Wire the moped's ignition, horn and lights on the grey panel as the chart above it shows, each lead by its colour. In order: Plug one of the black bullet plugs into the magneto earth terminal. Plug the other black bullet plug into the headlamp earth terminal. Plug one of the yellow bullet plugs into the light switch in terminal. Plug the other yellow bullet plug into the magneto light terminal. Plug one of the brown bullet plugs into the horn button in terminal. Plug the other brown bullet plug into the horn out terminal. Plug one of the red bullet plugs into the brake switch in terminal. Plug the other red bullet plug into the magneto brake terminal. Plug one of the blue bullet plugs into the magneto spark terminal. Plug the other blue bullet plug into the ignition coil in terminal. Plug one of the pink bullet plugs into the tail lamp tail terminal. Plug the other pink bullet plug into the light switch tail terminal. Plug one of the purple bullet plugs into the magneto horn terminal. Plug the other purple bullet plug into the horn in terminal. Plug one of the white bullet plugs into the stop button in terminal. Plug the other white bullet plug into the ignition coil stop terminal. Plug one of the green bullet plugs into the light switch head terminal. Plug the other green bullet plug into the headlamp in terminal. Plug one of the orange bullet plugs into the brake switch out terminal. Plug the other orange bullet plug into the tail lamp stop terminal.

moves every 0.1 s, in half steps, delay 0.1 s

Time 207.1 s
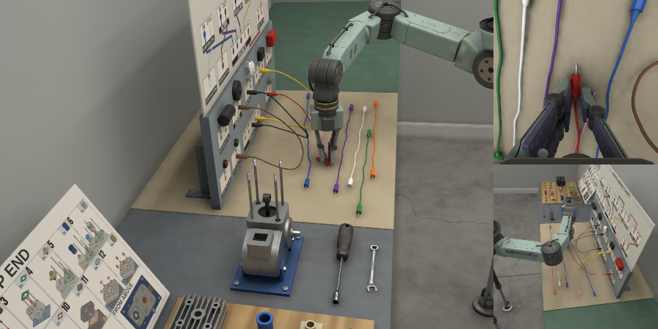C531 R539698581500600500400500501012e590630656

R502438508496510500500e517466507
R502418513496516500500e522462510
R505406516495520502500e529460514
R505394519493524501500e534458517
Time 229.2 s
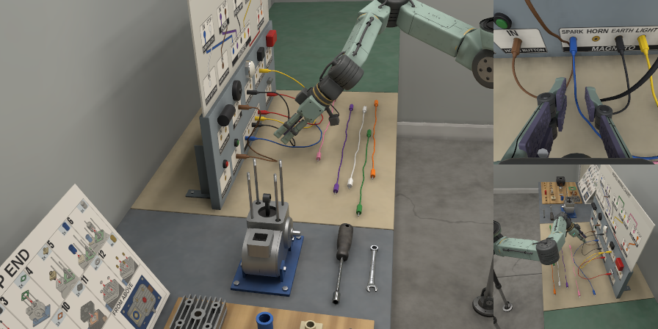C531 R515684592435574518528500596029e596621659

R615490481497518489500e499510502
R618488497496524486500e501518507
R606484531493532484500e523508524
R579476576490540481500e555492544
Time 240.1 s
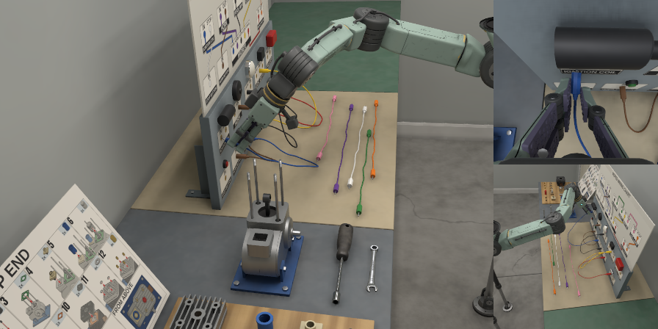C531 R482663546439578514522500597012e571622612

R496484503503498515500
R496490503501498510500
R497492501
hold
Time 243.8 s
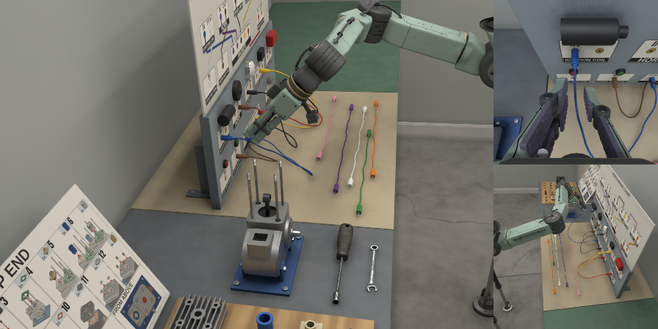C531 R495656543434574517525501597022e573618615

R605488480499520490500e502482483
R615488486497524489500e502482483
R611496514494530485500e506486501
R600506555494536483500
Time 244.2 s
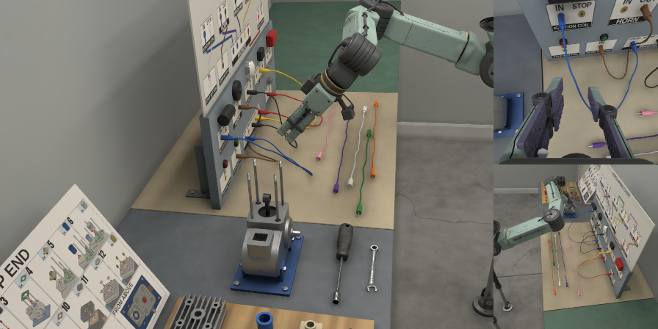C531 R517654540442578524539501592034e573615613

R575514596492538482500
R552520620491538484500e532490591
R536524629490536485500e545484600
R532524632490536485500e548498604
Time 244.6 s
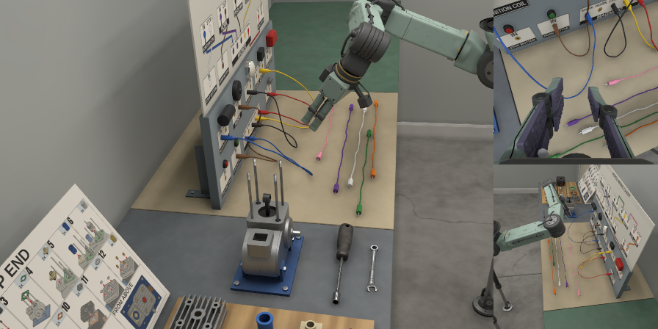C531 R532657563459586532563501577034e580613630

R532524632488536484500e547518601
R530522628489536487500e559506599
R530524631488536489500e575494596
R531522627488534489500e579500589
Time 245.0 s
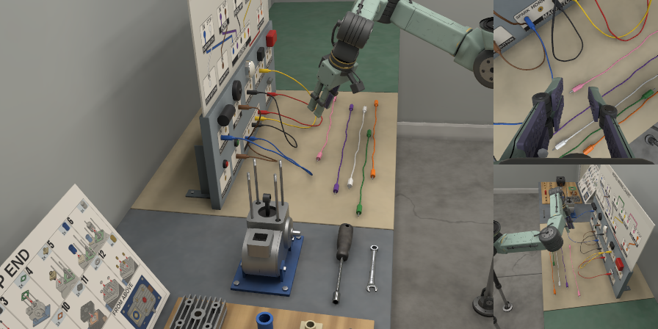C531 R538662589475591532580501560034e592614651

R532524632485536490500e580522590
R530522631485534490500e582530584
R529520626486534492500e587520573
R531522629486534492500e600498562
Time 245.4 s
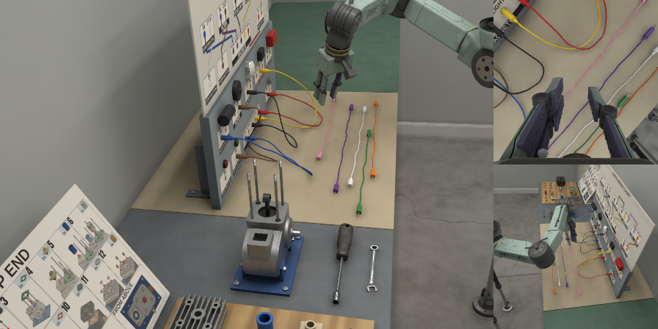C531 R544666613487595528591501541034e605618665

R531522627487534495500e598504554
R530522628486534497500e592520549
R529522626484534496500e583534544
R530522628484534496500e583532537
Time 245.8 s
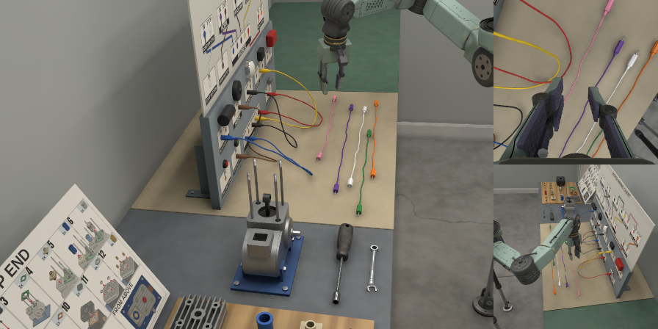C531 R550671639496598519598501518034e625620677

R528524627485534498500
R526528622486534501500
R521534615486534501500
R516540600486532501500e539532512
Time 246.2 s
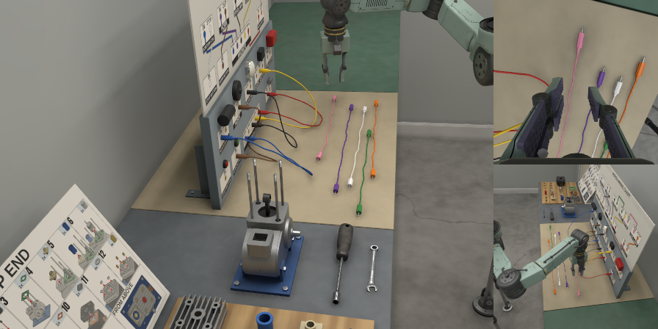C531 R556676665500600508600501493034e641628684

R507538575488526500500
R501526544493518501500
R500514521497510501500
R499506506
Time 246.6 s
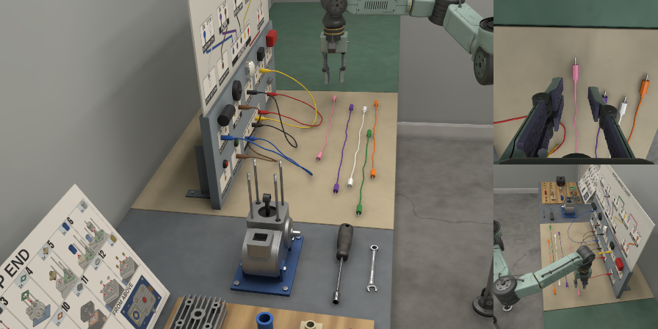C531 R558683679500600499597500476034e647634686

hold
hold
hold
R499512497502500501486
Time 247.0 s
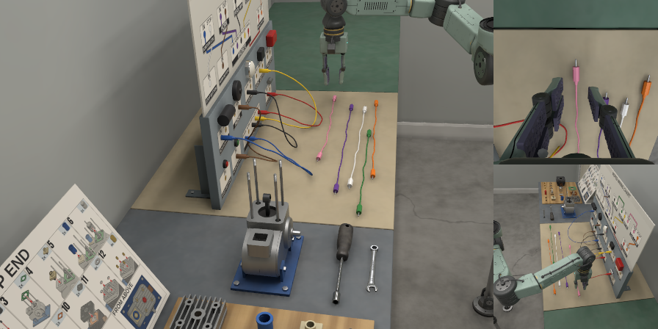C531 R558683679500600500597500476034e647635686

R500530496502498501500
R500554491
R500566488500498500500
R499562493e505530503
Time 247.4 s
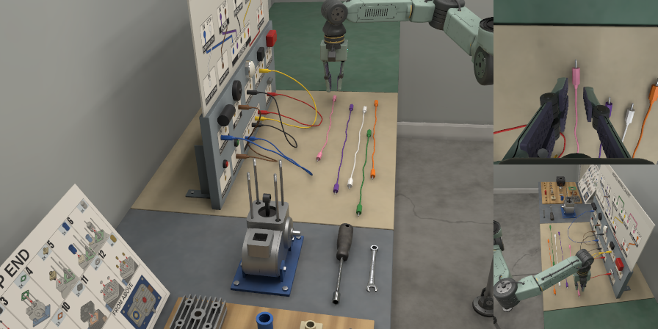C531 R558691678500600500597500477020e647638686

R501544498e502514501
R502524501
R500512500
hold
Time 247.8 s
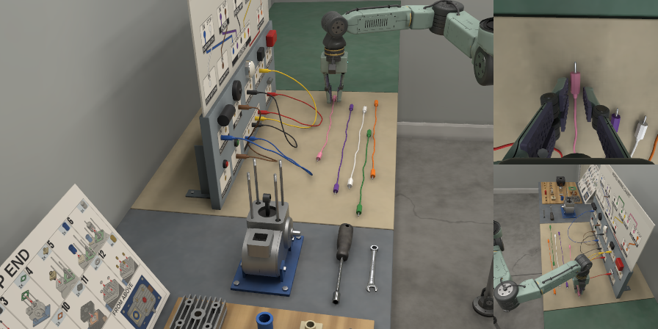C531 R558699677500600500597500477020e647642686

hold
R500500500500500500480
hold
hold
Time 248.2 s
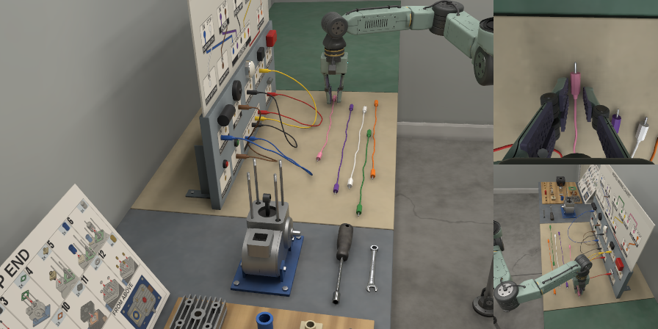C531 R558699677500600500597500477019e647643686

hold
hold
hold
hold
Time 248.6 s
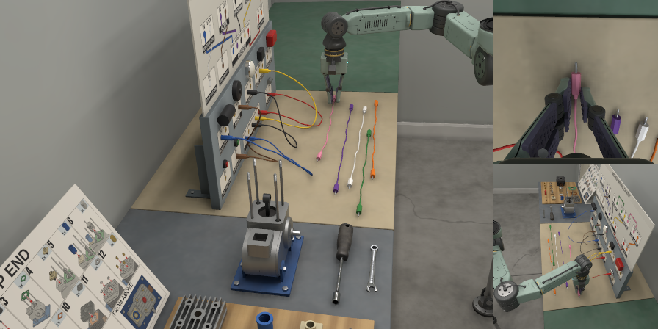C531 R558699677500600500597500477012e647643686

hold
hold
hold
R500492500
R500480500500498500500
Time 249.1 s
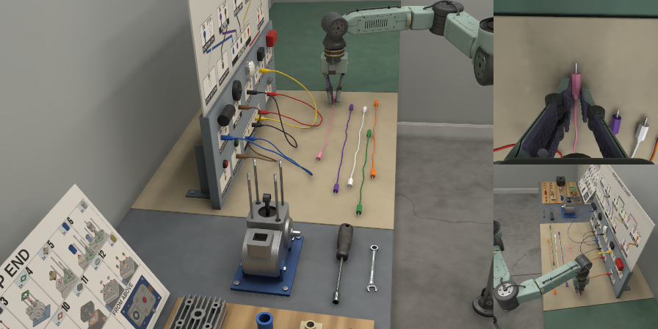C531 R558699677500600500597500477011e647643686

R500454500502494501500
R497432501504486500500
R487424499513468498500
R476432498520448497500e469448490
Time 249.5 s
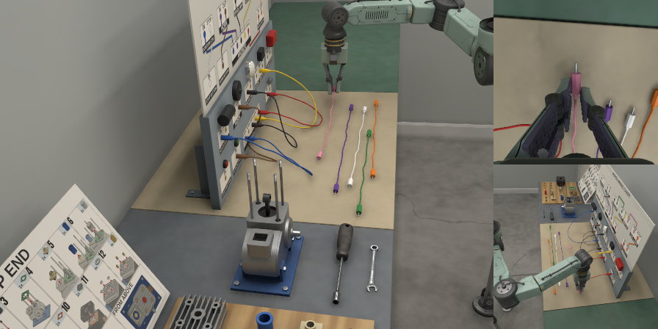C531 R557689677499600503599501484011e647639686

R465450497523438499500e472454489
R463462498526434503500e482468492
R461470497524434506500e491482495
R461470497524434511500e499488497
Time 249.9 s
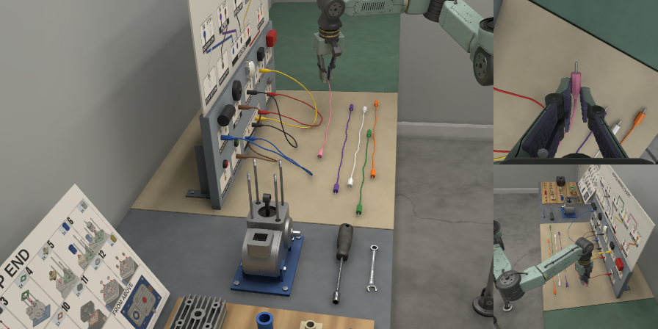C531 R550679677494598519596500528011e642630684

R461472497523434513500e513492501
R461472497522434514500e519500503
R458470497518432517500e522510505
R454472497514432519500e526520507
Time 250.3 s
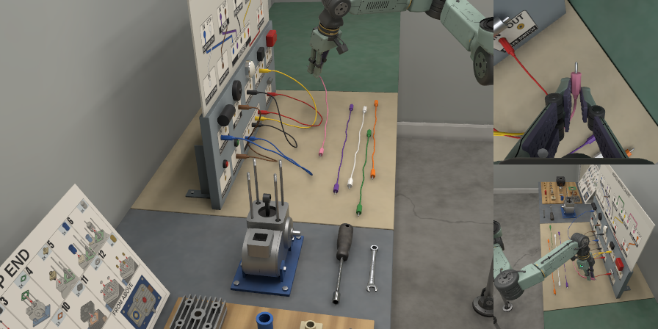C531 R542673676475593527573500569011e643628684

R439472503513436521500e517526507
R424472509511440522500e495530504
R418478512508452518500e477526501
R424486513505468512500
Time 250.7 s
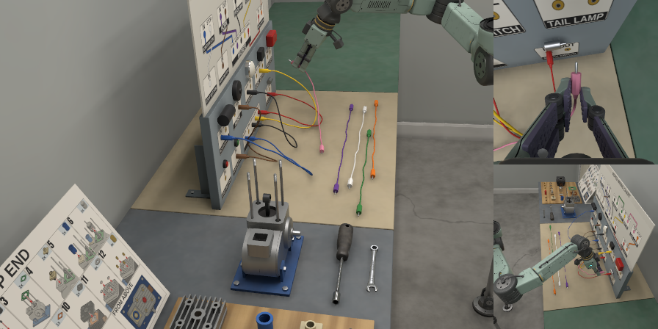C531 R529667677452586518536501593011e645633685

R444492510502480508500
R467496507502490505500
R486498504
hold
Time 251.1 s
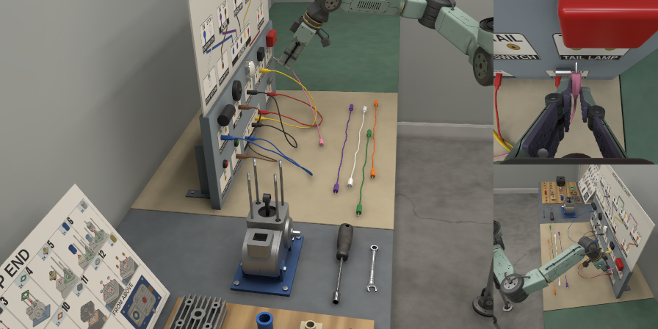C531 R519665679446583513524500597011e639636685

hold
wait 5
R502500501
R495500502
R484498505
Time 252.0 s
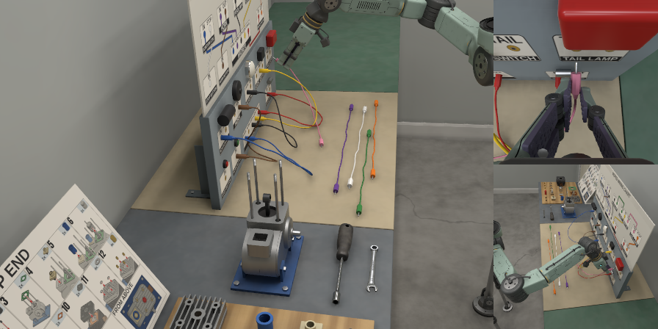C531 R519665679446583513524500597011e639636685

R477498505
R478500506
R484500505
R489500503
